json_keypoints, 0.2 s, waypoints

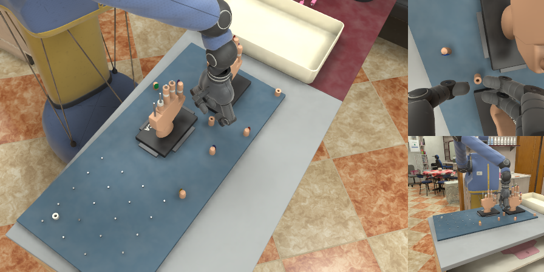R 735 89 74, 0 0 -100, -100 -2 0, 21, tips 0 -23 158, 15 21 160, -15 21 160. Camera 1225 -415 1101, -37 36 -85, 63 78 6
{"arm": {"points": [735.0, 89.8, 194.5, 755.3, 89.8, 74.4, 714.0, 89.0, 74.6], "thumb": [0.0, -22.7, 158.4], "index": [15.2, 20.9, 160.0], "middle": [-15.2, 21.4, 160.1]}}

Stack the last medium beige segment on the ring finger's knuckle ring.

{"arm": {"points": [732.3, 92.0, 185.8, 753.5, 93.2, 65.9, 712.4, 91.9, 65.6], "thumb": [0.0, -22.8, 157.9], "index": [15.2, 20.8, 160.0], "middle": [-15.2, 22.0, 160.1]}}
